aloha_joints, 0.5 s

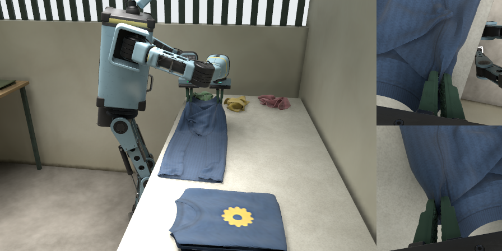R joints 81 30 -84 95 -107 91 -8, 455 -137 938, -1 -5 -100, -95 30 -1, 7. L joints 67 0 -80 102 59 -102 -13, 297 -90 937, 1 -5 -100, -95 31 -2, 6. Torso joints 511. Base. Camera 10 -1741 1540, 15 90 -41, 99 -17 0
[1.175, -0.001, -1.399, 1.772, 1.036, -1.776, -0.235, 0.05, 1.410, 0.521, -1.462, 1.663, -1.866, 1.593, -0.138, 0.06, 0.511, 0.000, 0.000, 0.000]

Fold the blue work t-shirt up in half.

[1.173, 0.046, -1.388, 1.807, 1.040, -1.776, -0.236, 0.04, 1.415, 0.464, -1.465, 1.610, -1.867, 1.595, -0.142, 0.07, 0.511, -0.004, -0.009, -0.012]
